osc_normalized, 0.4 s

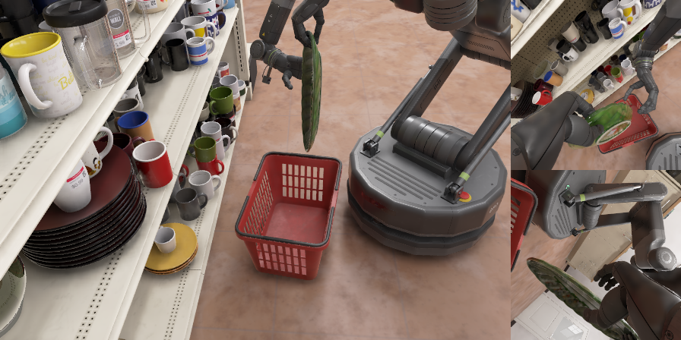R 310 -304 553, 58 81 -8, -81 56 -15, 55, tips 15 14 124, 21 86 125, 4 82 125, -13 80 121, -28 80 110. L 346 -214 743, -14 15 -98, -66 72 21, 0, tips 16 -40 123, 21 -54 126, 5 -52 125, -13 -48 121, -27 -48 109. Camera 1135 574 1231, -44 -63 -64, -77 63 -8

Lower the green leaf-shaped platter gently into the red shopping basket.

[-0.321, -0.093, 0.145, 0.000, 0.000, 0.000, -0.09, 0.000, 0.000, 0.000, 0.000, -0.020, 0.004, 0.005, -0.009, 0.005, 0.000, 0.000, 0.000, 0.000, 0.000, 0.000, 0.282, -0.008, -0.234, 0.007, 0.023, -0.247, 1.00, -0.003, 0.002, 0.009, 0.000, 0.000, 0.000, 0.000, 0.000, 0.000, 0.000, 0.000, 0.000, 0.000, 0.000, 0.000]
